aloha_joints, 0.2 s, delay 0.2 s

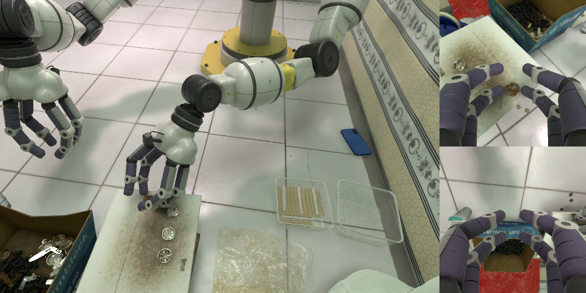R joints 69 43 -20 90 48 -104 -77, 914 -594 240, 24 1 -97, -4 100 0, 31, tips 29 -28 235, 29 28 235, -29 28 235, -29 -28 235. L joints 77 -15 -53 57 19 -56 107, 999 -323 147, 55 -44 -71, -63 -78 -1, 41, tips 29 34 235, 29 -33 234, -29 -33 234, -29 33 234. Torso joints 20. Camera 1376 -85 806, -67 -4 -74, -8 100 2
[1.343, -0.270, -0.928, 0.990, 0.335, -0.977, 1.866, 0.20, 0.029, 0.034, 0.235, 0.029, -0.033, 0.234, -0.029, -0.033, 0.234, -0.029, 0.033, 0.234, 1.196, 0.742, -0.344, 1.577, 0.846, -1.815, -1.347, 0.15, 0.029, -0.028, 0.235, 0.029, 0.028, 0.235, -0.029, 0.028, 0.235, -0.029, -0.028, 0.235, 0.020]

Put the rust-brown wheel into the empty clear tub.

[1.344, -0.269, -0.929, 0.986, 0.341, -0.972, 1.863, 0.21, 0.029, 0.034, 0.235, 0.029, -0.034, 0.234, -0.029, -0.034, 0.234, -0.029, 0.034, 0.234, 1.196, 0.742, -0.344, 1.577, 0.846, -1.815, -1.348, 0.15, 0.029, -0.028, 0.235, 0.029, 0.029, 0.235, -0.029, 0.028, 0.235, -0.029, -0.027, 0.235, 0.020]
